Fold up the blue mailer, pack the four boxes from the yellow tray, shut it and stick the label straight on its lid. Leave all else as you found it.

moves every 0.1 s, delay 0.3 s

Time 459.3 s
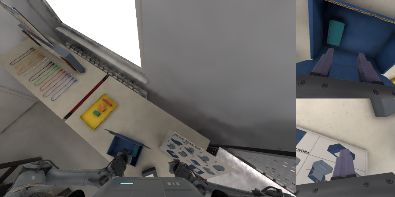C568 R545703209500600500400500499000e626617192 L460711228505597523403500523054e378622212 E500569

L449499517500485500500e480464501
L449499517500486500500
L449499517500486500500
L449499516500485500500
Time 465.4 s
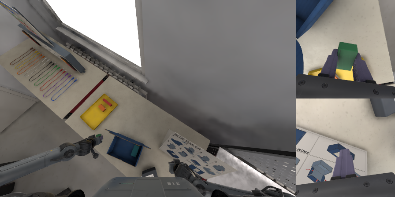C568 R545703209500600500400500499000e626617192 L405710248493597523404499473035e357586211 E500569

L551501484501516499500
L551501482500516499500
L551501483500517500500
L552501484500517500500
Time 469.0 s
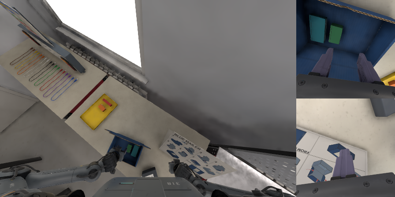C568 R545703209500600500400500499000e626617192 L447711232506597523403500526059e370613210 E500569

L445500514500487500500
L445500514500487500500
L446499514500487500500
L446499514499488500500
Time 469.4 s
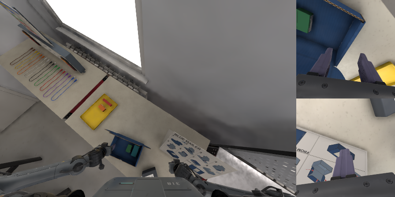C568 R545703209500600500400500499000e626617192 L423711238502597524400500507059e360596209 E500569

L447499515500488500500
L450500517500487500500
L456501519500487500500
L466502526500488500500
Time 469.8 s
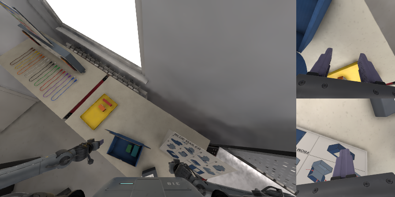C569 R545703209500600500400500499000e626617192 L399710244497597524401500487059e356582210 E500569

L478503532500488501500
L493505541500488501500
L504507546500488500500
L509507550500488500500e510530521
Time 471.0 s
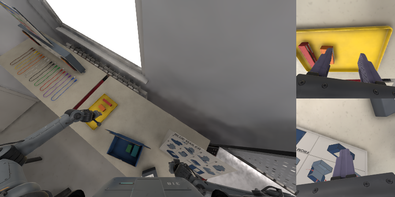C568 R545703209500600500400500499000e626617192 L388717297484597519423500436059e367603229 E500569

L502501509500498500500
L499501499
hold
hold
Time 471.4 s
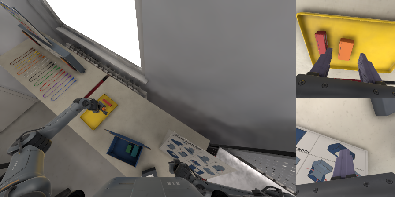C568 R545703209500600500400500499000e626617192 L392720314483597516432500427059e378613242 E500569

hold
L492510506
L486519513e512505513
L486521514500499501500
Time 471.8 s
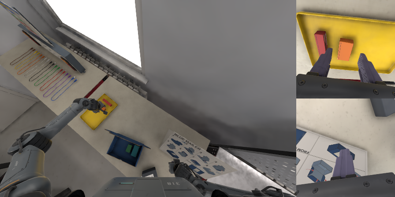C568 R545703209500600500400500499000e626617192 L391720313483597516432500427059e378613242 E500569

L489520512
L494520506
L498519501
L499516499
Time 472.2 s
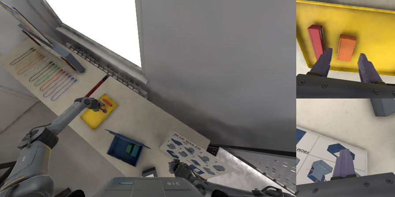C568 R545703209500600500400500499000e626617192 L386727318482597516433499426059e383615247 E500569

L500512500
L500507500
hold
hold
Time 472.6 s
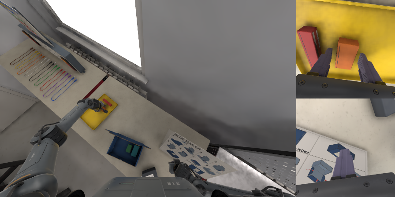C569 R545703209500600500400500499000e626617192 L385735319482597516432499426059e389619250 E500569

L499499500500500500460
L500500500500500500460
L500500500500500500460
hold
L500500500500500500460
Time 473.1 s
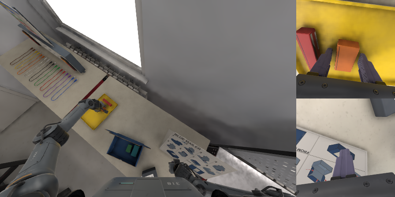C568 R545703209500600500400500499000e626617192 L385736319482597516433499426059e391620250 E500569

L500500500500500500490
L500498500500500500490
L500486500500500500490
L500472498
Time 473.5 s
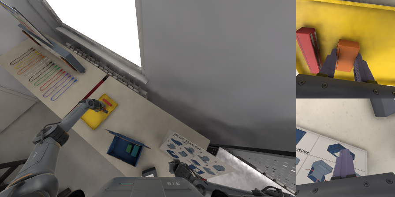C568 R545703209500600500400500499000e626617192 L385736319482597516433499426038e391620250 E500569

L501466488
L504465476e467479478
L506468465500502499500
L507472459500504499500
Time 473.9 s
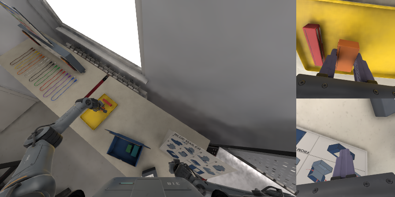C568 R545703209500600500400500499000e626617192 L385728318481597516433500426038e386617248 E500569

L509480454499509500500
L510488451499514500500
L510494449500516499500
L510497448500518499500
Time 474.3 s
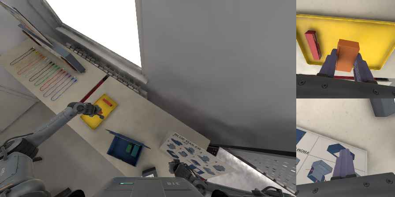C568 R545703209500600500400500499000e626617192 L388714303483597518429500429038e371607235 E500569

L510498449500519500500
L510498449500519500500
L510497449500518500500
L512497450500518499500
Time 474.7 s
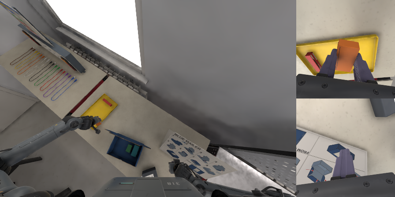C569 R545703209500600500400500499000e626617192 L393712280488597521413500450038e362597223 E500569

L517498454500518499500
L523499460500518500500
L532500467500517500500
L539500473500516500500
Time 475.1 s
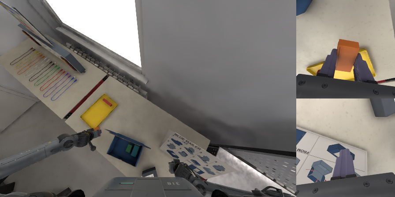C569 R545703209500600500400500499000e626617192 L398710258494597523403500476038e357586214 E500569

L545501478500516500500e506519500
L549501482500516500500e508524503
L552501484500515500500e511530501
L552501483500515500500
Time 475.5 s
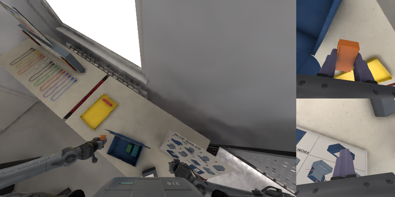C569 R545703209500600500400500499000e626617192 L413710244500597524400500502038e357587211 E500569

L552501483500515500500
L549501485500514499500
L530501491500509499500
L509500497
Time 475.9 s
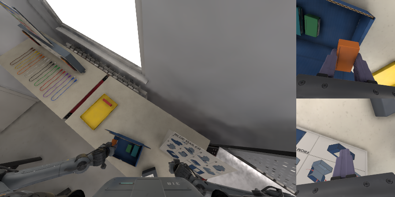C568 R545703209500600500400500499000e626617192 L436711237506597523403500525038e362599211 E500569

L499500500
hold
hold
hold
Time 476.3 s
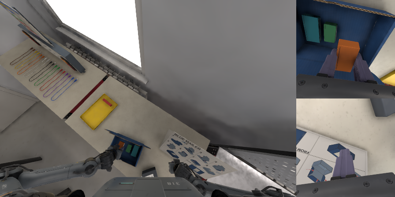C569 R545703209500600500400500499000e626617192 L446711234509597523406500535038e367608210 E500569

L500511500
L500522500
L501529500
L500531500
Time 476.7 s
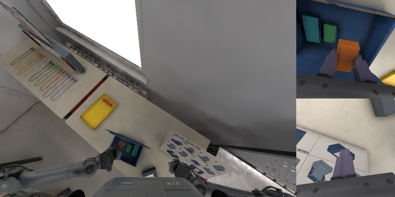C568 R545703209500600500400500499000e626617192 L446712234509597523406500535038e367608210 E500569

L500532500
L500530500e512515504
L500524500
L499517500
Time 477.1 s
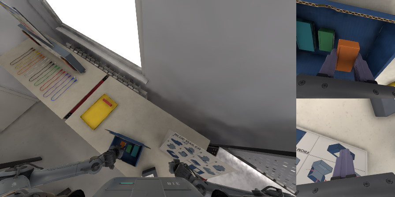C568 R545703209500600500400500499000e626617192 L447725234509597523406500535038e371615210 E500569

L499512499
L500508500500500500510
L500504501500500501508
L500501500
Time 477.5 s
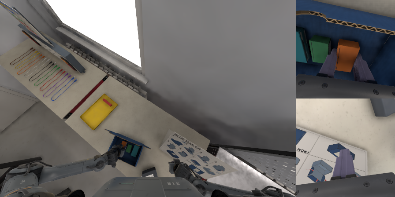C568 R545703209500600500400500499000e626617192 L446735234509597523406500535038e375620211 E500569

hold
L500498500
L500488500
L500476500
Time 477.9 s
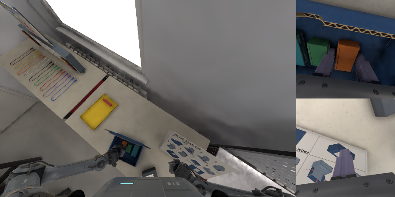C568 R545703209500600500400500499000e626617192 L446736234508597523406500535048e377621211 E500569

L499463500
L499456501500500500496
L493457502500498500500
L484464504500496500500
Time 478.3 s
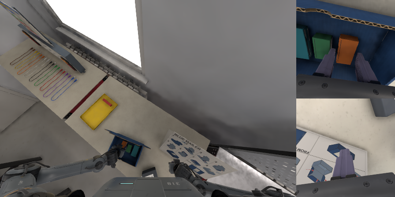C568 R545703209500600500400500499000e626617192 L446729234508597522406500535046e374619211 E500569

L468479508500492500500
L454493511500489500500
L448499512500487500500
L447499512500487500500
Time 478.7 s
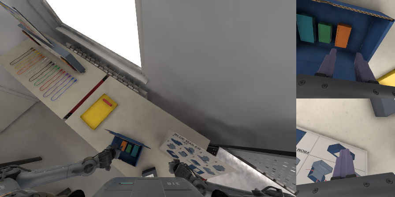C569 R545703209500600500400500499000e626617192 L441711235507597523405500531042e366607210 E500569

L447499512500487500500
L447500513500487500500
L448500513500487500500
L448499512500487500500
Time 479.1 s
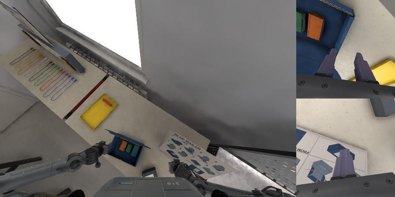C569 R545703209500600500400500499000e626617192 L419711240503597524401500512042e359592210 E500569

L450499513500487500500
L454500516500487500500
L465501522500487500500
L476502527500487500500
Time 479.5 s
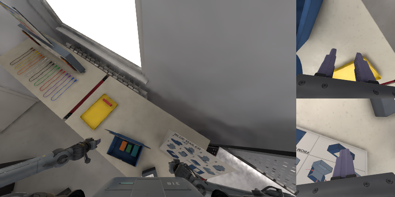C568 R545703209500600500400500499000e626617192 L395710245498597524400500492042e356580210 E500569

L490503534500488500500
L500504540500488501500
L509505545500487501500e508528517
L515506548500487500500e511531522
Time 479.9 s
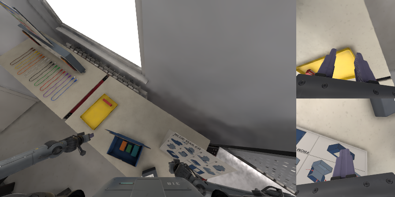C568 R545703209500600500400500499000e626617192 L382711256493597523404500472042e355578211 E500569

L516506549500488500500
L516506548500488500500
L517506548500488500500
L516505548500488500500
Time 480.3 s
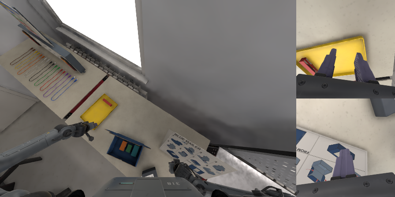C569 R545703209500600500400500499000e626617192 L386713276489597522411500454042e358589218 E500569

L516505548500488500500
L516506548500488501500e529525536
L516506548500488501500
L516505548500488500500
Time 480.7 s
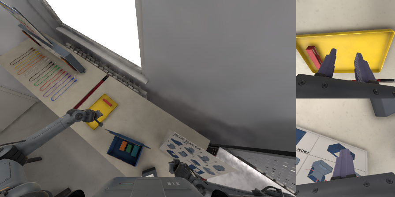C568 R545703209500600500400500499000e626617192 L392716297486597519421500439042e367603229 E500569

L516506547500487500500
L515506544500488500500
L510503528500493500500
hold
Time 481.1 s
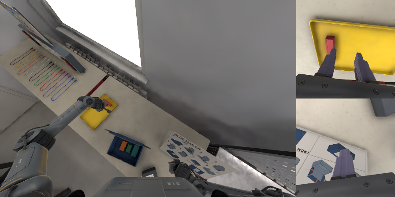C568 R545703209500600500400500499000e626617192 L399719318482597516434500425042e381614245 E500569

hold
hold
L493509506
L485519511
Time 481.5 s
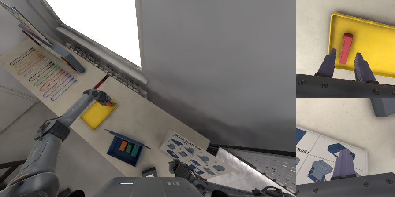C568 R545703209500600500400500499000e626617192 L403720328481597514441500419042e393617255 E500569

L483522511500501500500
L487521509
L492520505
L498518502
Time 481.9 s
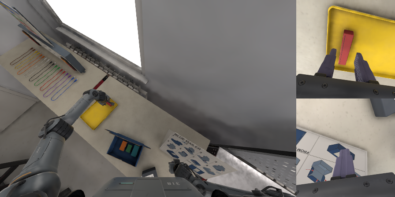C569 R545703209500600500400500499000e626617192 L398725331481597514441500419042e396618257 E500569

L500515500
L500513500
L500507500
L500502500
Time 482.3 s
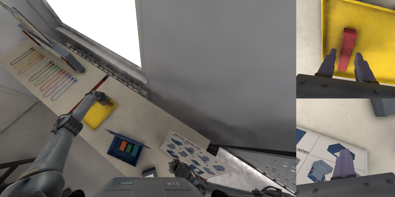C568 R545703209500600500400500499000e626617192 L396734333481597514440500420042e405620262 E500569

hold
L500500500500500500460
L501500500500500500460
L500500500500500500460
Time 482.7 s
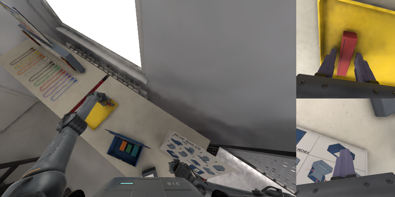C568 R545703209500600500400500499000e626617192 L395736333481597514440500420042e410621264 E500569

L499500500500500500462
hold
hold
L501498500
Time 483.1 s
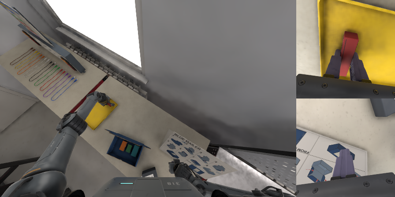C568 R545703209500600500400500499000e626617192 L396736333481597514440500420023e410621264 E500569

L501486500
L499473498e465490488
L496466488
L496465476
L495467465500502500500
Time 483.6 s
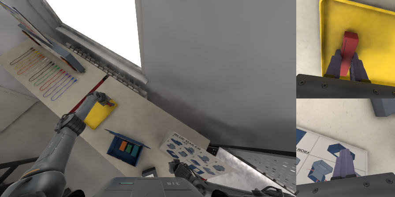C568 R545703209500600500400500499000e626617192 L396734333481597514440500420023e406620262 E500569

L493471459500504500500
L492480454499508500500
L493488450499513500500e464477465
L493494447499516500500
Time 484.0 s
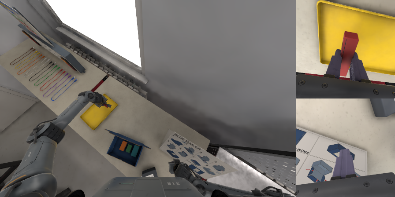C568 R545703209500600500400500499000e626617192 L394719324481597515439500421023e386615250 E500569

L492497447500517499500
L493498447500518499500
L493498447500519500500
L492498447500519500500
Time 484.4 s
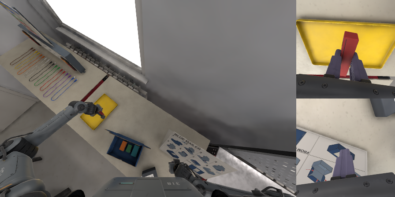C568 R545703209500600500400500499000e626617192 L391712302483597518426499432023e370605234 E500569

L492498447500518499500
L495497448500518499500
L499497450500518500500
L507498456500517500500
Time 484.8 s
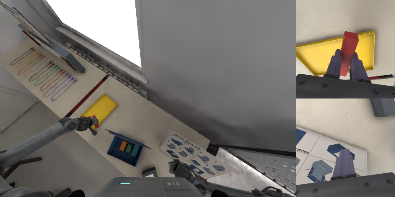C568 R545703209500600500400500499000e626617192 L388711279489597522410499456023e360592220 E500569

L517500463500516500500
L530500472500516500500
L540501478500516500500
L546501482500515500500
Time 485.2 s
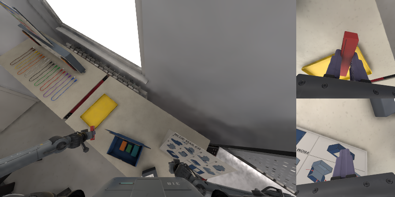C569 R545703209500600500400500499000e626617192 L388710257495597524402500482023e356580212 E500569

L550501485500514500500
L552501485500515500500
L552501485500515500500e509527503
L551501486500515500500
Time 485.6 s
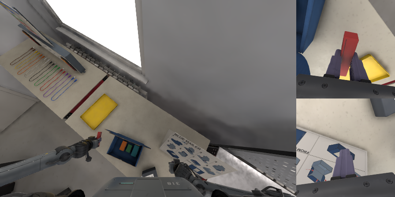C568 R545703209500600500400500499000e626617192 L405711247501597524400500506023e356583210 E500569

L548501488500514499500
L530501491500508499500
L509500497
hold
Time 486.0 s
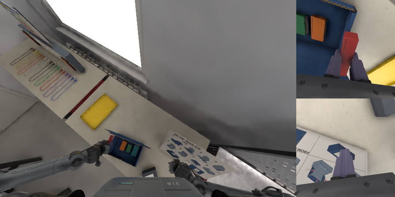C569 R545703209500600500400500499000e626617192 L427711241506597523404499528023e360595211 E500569

hold
L501511500
L500522500
L500529499
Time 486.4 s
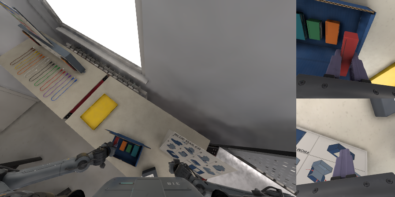C568 R545703209500600500400500499000e626617192 L435711238509597523406500535023e362600211 E500569

L500531499
L500532500
L500530500
L500523500
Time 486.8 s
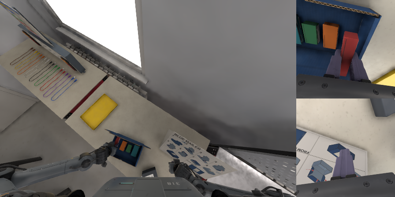C568 R545703209500600500400500499000e626617192 L435720238509597523406500535023e365605211 E500569

L500517500
L500512500
L500509500500500501510
L500505500500500501508
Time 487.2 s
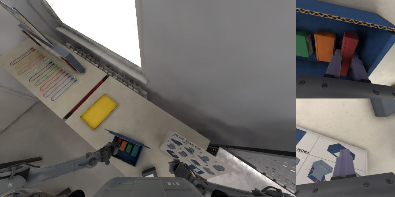C568 R545703209500600500400500499000e626617192 L435732238509597523406500535023e370613211 E500569

L500501500e500500504
hold
L499498501
L499489500
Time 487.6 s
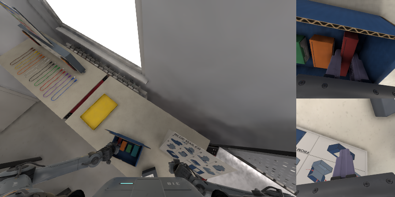C569 R545703209500600500400500499000e626617192 L435737238508597523406500535023e372616211 E500569

L500478500
L500469500
L500463500
L500459500
